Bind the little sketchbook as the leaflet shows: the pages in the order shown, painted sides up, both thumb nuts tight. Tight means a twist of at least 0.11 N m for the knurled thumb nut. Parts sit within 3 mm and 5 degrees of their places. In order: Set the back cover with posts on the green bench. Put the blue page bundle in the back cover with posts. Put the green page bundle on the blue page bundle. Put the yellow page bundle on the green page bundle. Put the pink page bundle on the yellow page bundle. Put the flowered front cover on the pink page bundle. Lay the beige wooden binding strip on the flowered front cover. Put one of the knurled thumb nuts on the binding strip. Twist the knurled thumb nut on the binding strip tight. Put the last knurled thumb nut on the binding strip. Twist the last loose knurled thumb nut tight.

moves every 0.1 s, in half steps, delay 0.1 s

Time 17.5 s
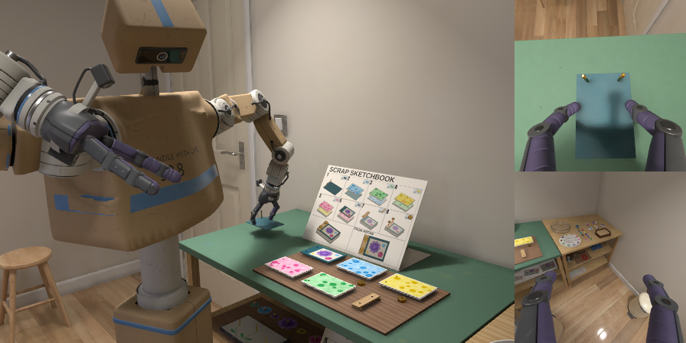C512 R468530383585553494501486401126t500426646i500574647e356510399 L502634667474591533578500562068t500546646i500461647e496522639

L531502418
L530504419
L527504423500500500500
L522506436
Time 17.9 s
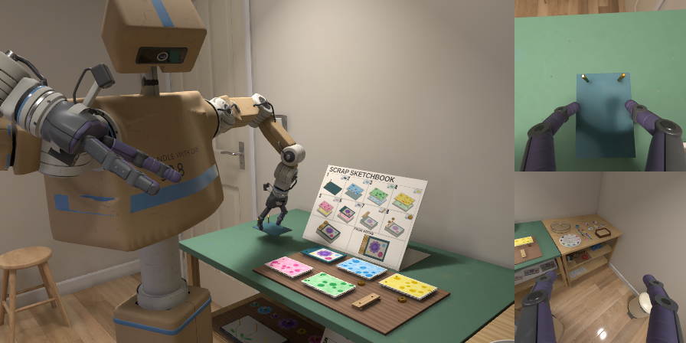C512 R468530383585553494501486401126t500426646i500574647e356510399 L510635648474591533578500562068t500546646i500461647e500529637

L518512451
L511518468
L505518482
L501514493
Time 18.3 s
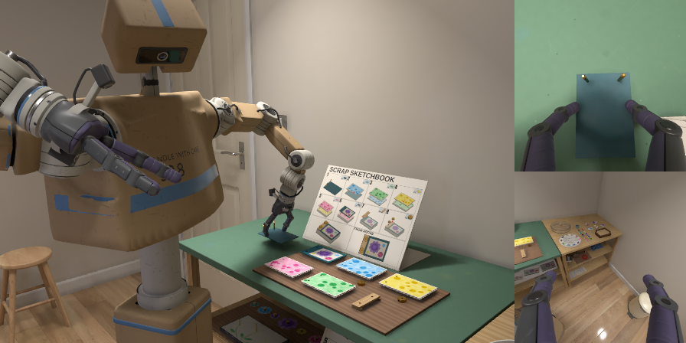C512 R468530383585553494501487401126t500426646i500574647e356510399 L513638639474591533578500562068t500546646i500461647e504535635

L499510498
hold
hold
hold
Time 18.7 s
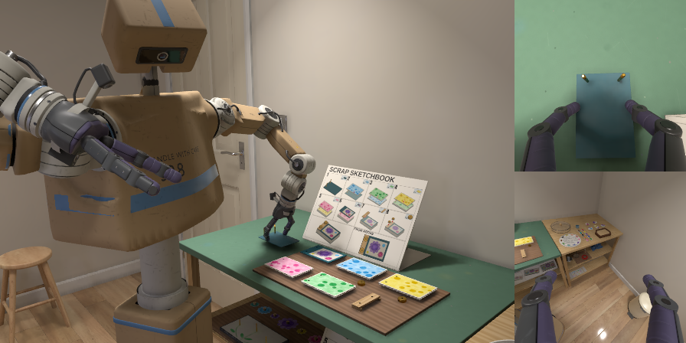C512 R468530383585553494501487401126t500426646i500574647e356510399 L513640638474591533578500562068t500546646i500461647e504536634

hold
hold
L496498502
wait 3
L497500499
L498504501
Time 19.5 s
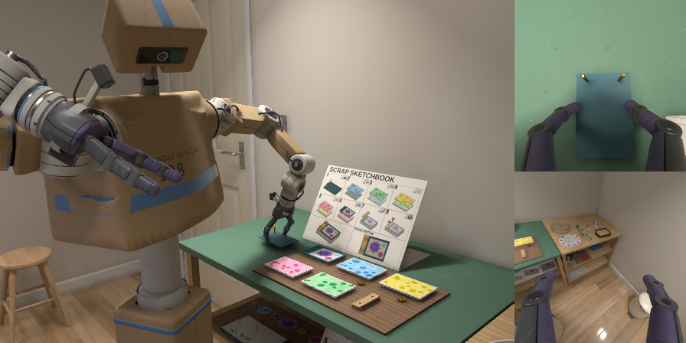C512 R468530383585553494501487401126t500426646i500574647e356510399 L513640639474591533578500562068t500546646i500461647e504536634

L498510501
L499512498
L499514498
L498514501
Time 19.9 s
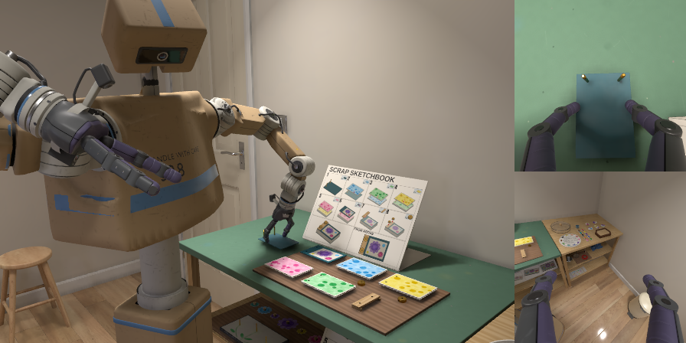C512 R468530383585553494501487401126t500426646i500574647e356510399 L513642639474591533578500562068t500546646i500461647e505537634

L498510501
L499506498
L499502498
hold
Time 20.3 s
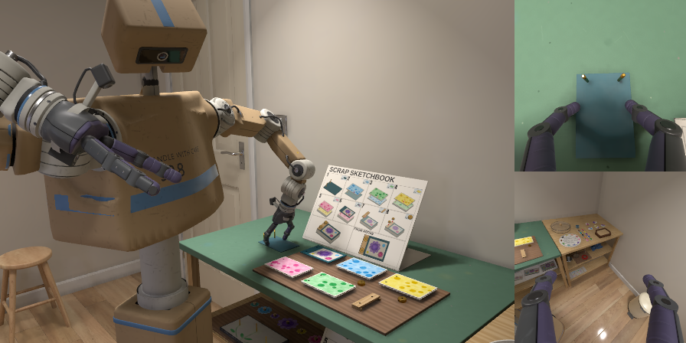C512 R468530383585553494501487401126t500426646i500574647e356510399 L513645638474591533578500562068t500546646i500461647e505539633

L498498501
hold
hold
Lt500498501i500504500
Lt500507501i500489501
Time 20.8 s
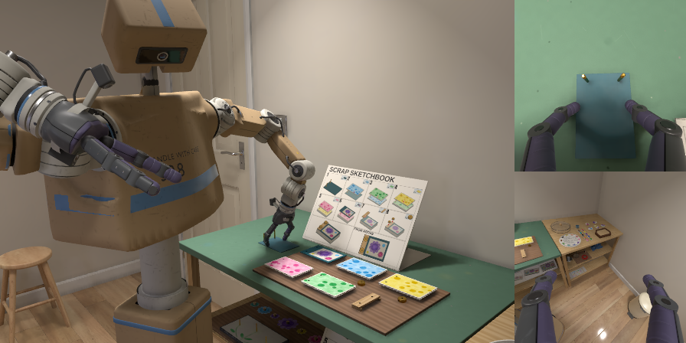C512 R468530383585553494501487401126t500426646i500574647e356510399 L513646639474591533578500562068t500546646i500461647e505539633

Lt500514500i500480500
Li500479499
Lt500508499
hold
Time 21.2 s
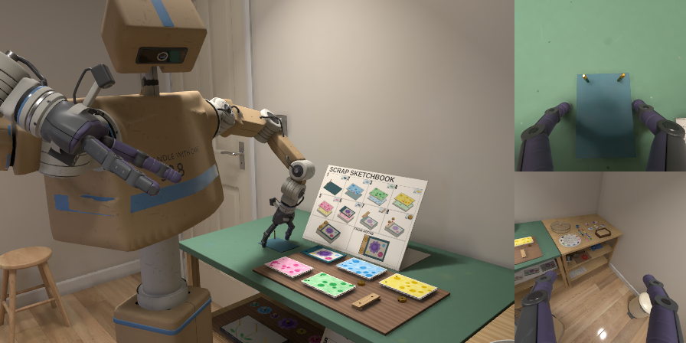C512 R468530383585553494501487401126t500426646i500574647e356510399 L513646639474591533578500562099t500559647i500443647e505539633

Li500498500
hold
hold
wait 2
L498490501
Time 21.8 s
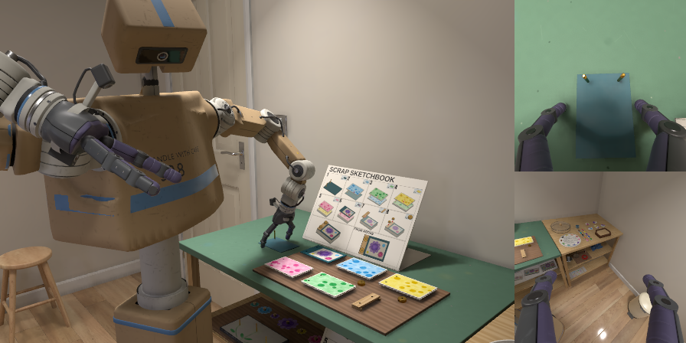C512 R468530383585553494501487401126t500426646i500574647e356510399 L513645639474591533578500562104t500560646i500440647e505539633

L497480499
L502466495
L510454488
L522450476496500497500
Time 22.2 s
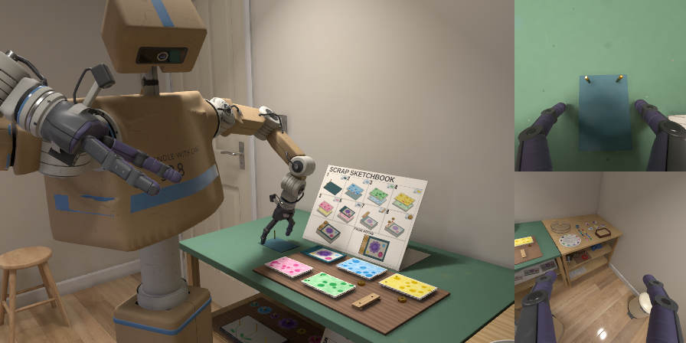C512 R468530383585553494501486401126t500426646i500574647e356510399 L514639637474591533578499562104t500560646i500440647e504536634

L536452460493500495500
L551466444487500491500
L562478430480500487500
L569488422476500483500
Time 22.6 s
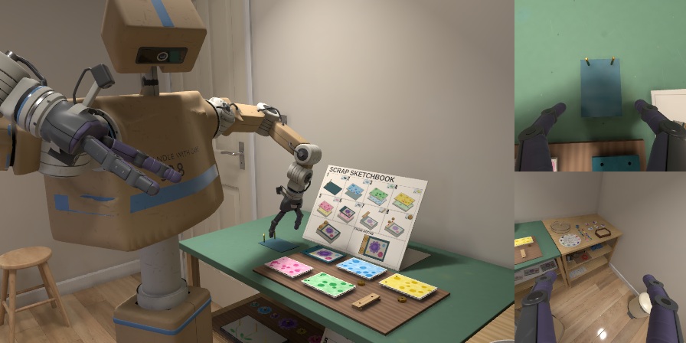C512 R468530383585553494501486401126t500426646i500574647e356510399 L522633629479594527578500562104t500560646i500440647e505534634

L571492421472498478500
L572494423471498476500
L572494423471500476500
L571494421471500476500
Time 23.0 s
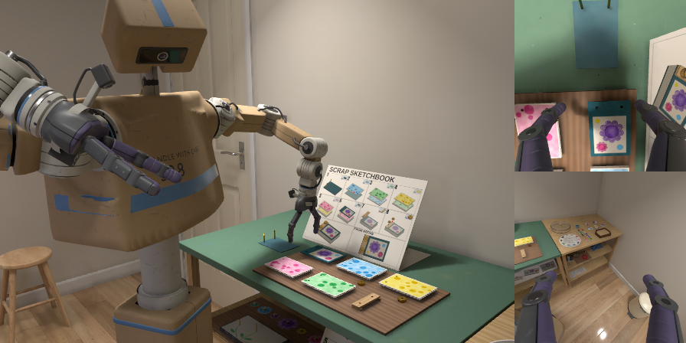C512 R468530383585553494501487401126t500426646i500574647e356510399 L540631609496600505578500563104t500560646i500440647e507535633

L571494421470500475500
L573494420468500475500
L572496423469500477500
L570496424471500476500
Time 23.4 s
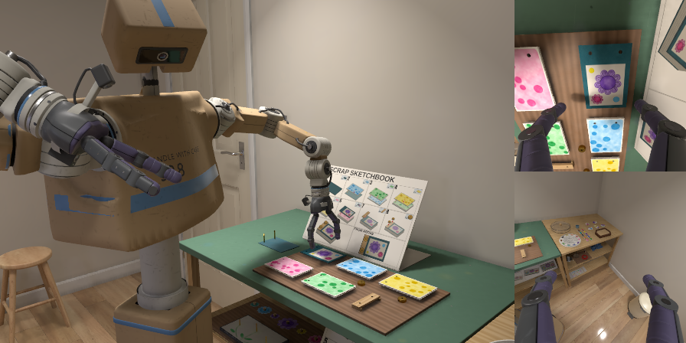C512 R468530383585553494501487401126t500426646i500574647e356510399 L556631592512598484578501563104t500560646i500440647e509537631

L567496427473500477500
L558498436478498482500e515514486
L551500444484498485500
L539502457490500489500
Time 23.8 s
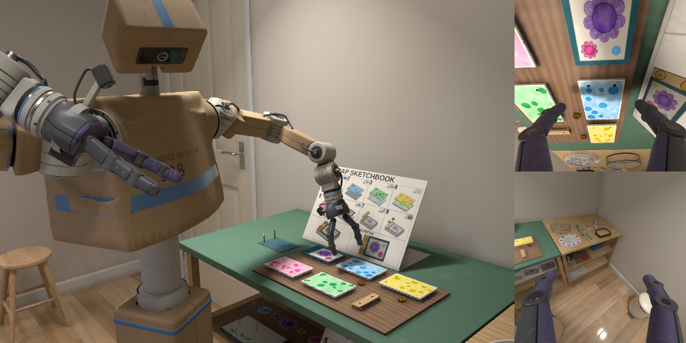C512 R468530383585553494501487401126t500426646i500574647e356510399 L568631579523593470578501563104t500560646i500440647e511540629

L527502469
L515502481
L508500489
L503498496
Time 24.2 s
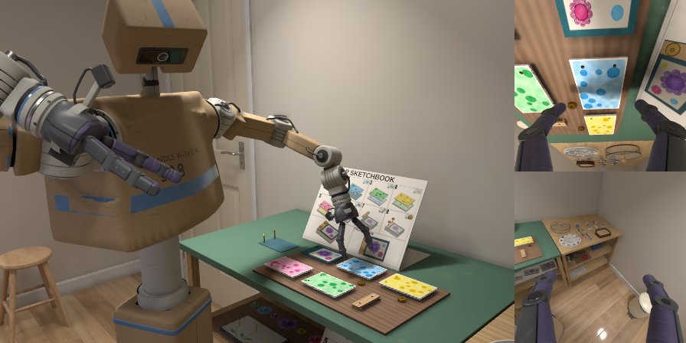C512 R468530383585553494501487401126t500426646i500574647e356510399 L574631573526591467578500563104t500560646i500440647e515544625

hold
hold
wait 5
L499504498
L501512497
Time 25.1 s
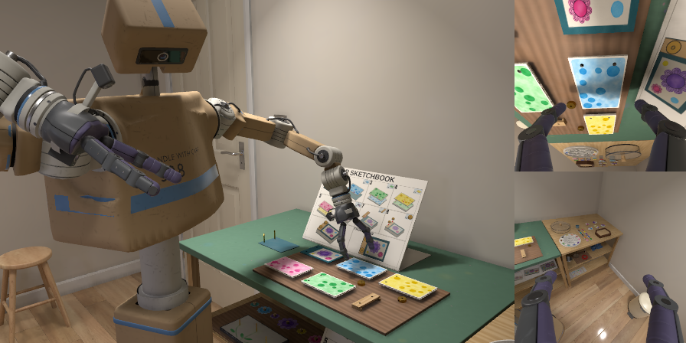C512 R468530383585553494501487401126t500426646i500574647e356510399 L574631573526591467578500563104t500560646i500440647e515544624

L501526497
L501534497
L502536495
L500532496499500498500
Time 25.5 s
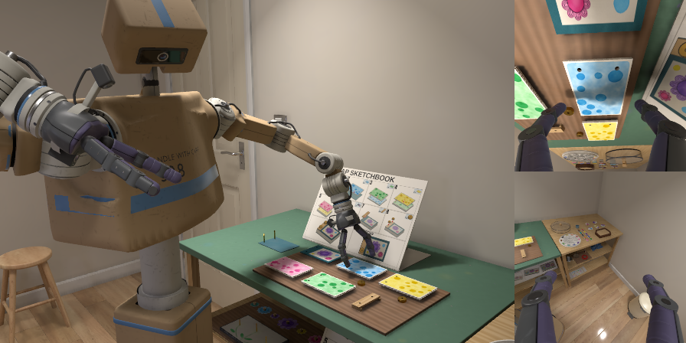C512 R468530383585553494501487401126t500426646i500574647e356510399 L575639572526591467578500563104t500560646i500440647e517548621

L499524498
L498518501
L498510501500500500500
L498506501
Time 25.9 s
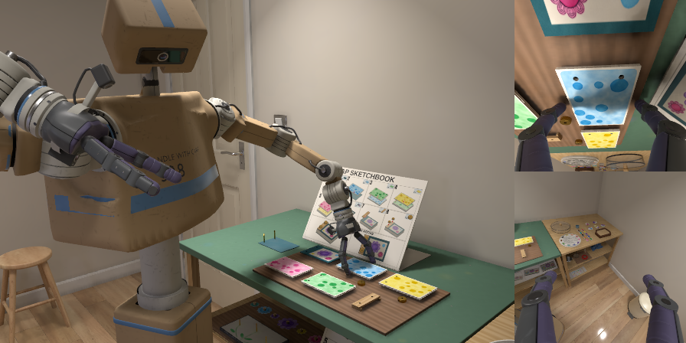C512 R468530383585553494501487401126t500426646i500574647e356510399 L575643571526591467578500563104t500560646i500440647e517551620

hold
hold
hold
Lt500488500i500512500
hold
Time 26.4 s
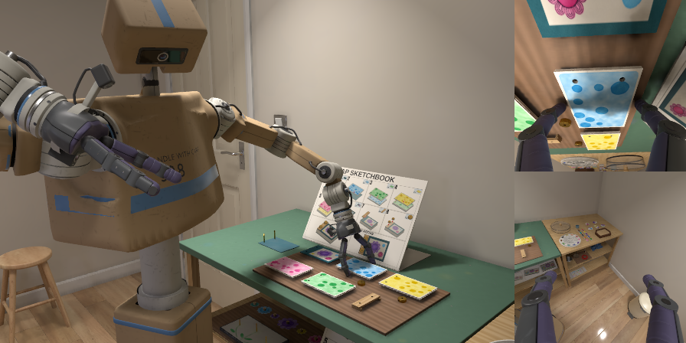C512 R468530383585553494501487401126t500426646i500574647e356510399 L575644571526591467578500563103t500560646i500440647e517551620

Lt500492500i500505500
Lt500501500i500503500
Lt500496501i500510501
Lt500492500i500517500
Lt500491500i500514500
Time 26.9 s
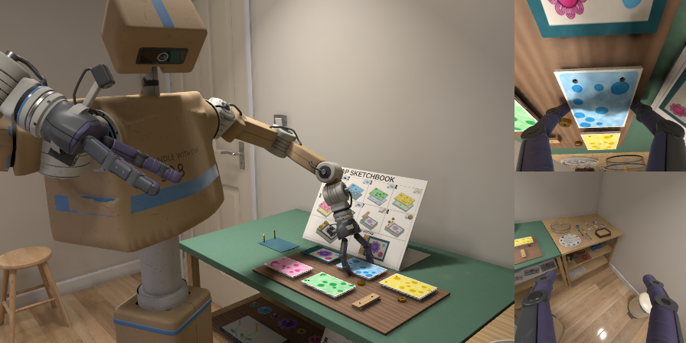C512 R468530383585553494501487401126t500426646i500574647e356510399 L575644571526591467578500563086t500552647i500449647e517551620

Lt500486499i500517499
hold
Li500518499
hold
L499494498
L497492499
L495482504
L492468511
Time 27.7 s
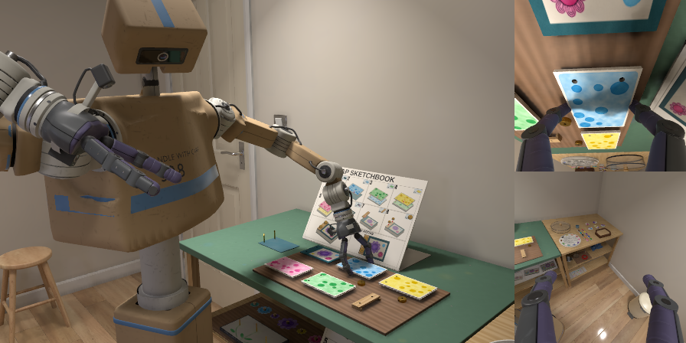C512 R468530383585553494501487401126t500426646i500574647e356510399 L575643571526591467578500563085t500550646i500449647e517551620

L484454517
L474446528
L462448541
L450458553
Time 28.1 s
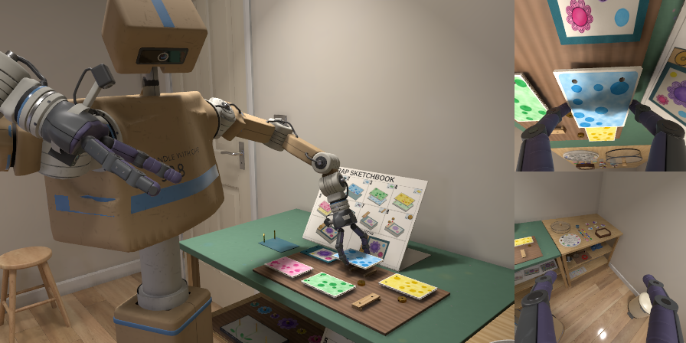C512 R468530383585553494501487401126t500426646i500574647e356510399 L572635575527591467578500563085t500550646i500449647e514545625

L440472565
L432486575
L429494579
L427498580498502501500
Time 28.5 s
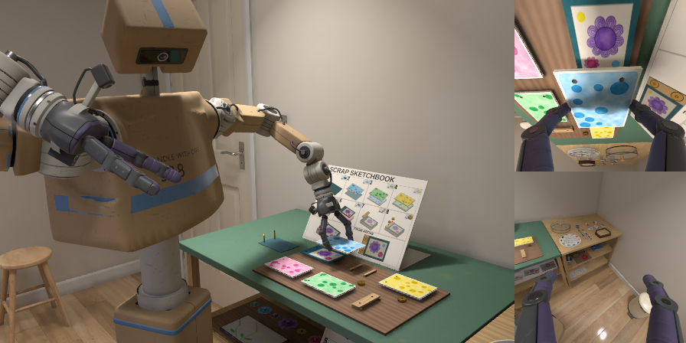C512 R468530383585553494501487401126t500426646i500574647e356510399 L560629588527591467578500563085t500550646i500449647e504532635

L426498580
L426498580
L426496580
L424496581500502500500
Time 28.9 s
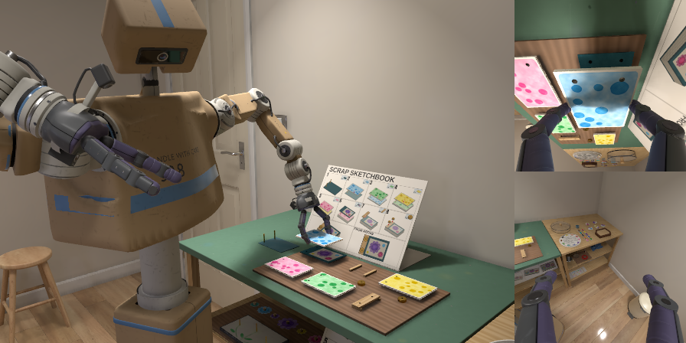C512 R468530383585553494501487401126t500426646i500574647e357510399 L545629604526591467578500562085t500550646i500449647e496520639

L427498580
L427500580
L434502574
L441506566
